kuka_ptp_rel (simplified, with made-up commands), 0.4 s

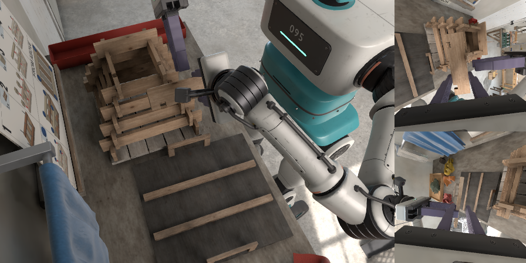R joints 132 52 -109 110 -41 56 60, 426 -66 1173, 12 68 -72, -13 -71 -69, 34. L joints 88 35 -61 102 116 -79 -118, 405 -12 1143, -12 -69 -71, -11 -71 70, 49. Torso joints 364. Base. Camera 658 411 1709, -27 -47 -84, -87 49 1

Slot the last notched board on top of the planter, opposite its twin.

R: PTP_REL {A1 -0.08, A2 -0.28, A3 0.08, A4 0.26, A5 -0.16, A6 -0.66, A7 0.35}
L: PTP_REL {A1 -0.14, A2 -0.05, A3 0.48, A4 -0.06, A5 0.67, A6 -0.28, A7 -0.73}
L: GRIP(39.4)
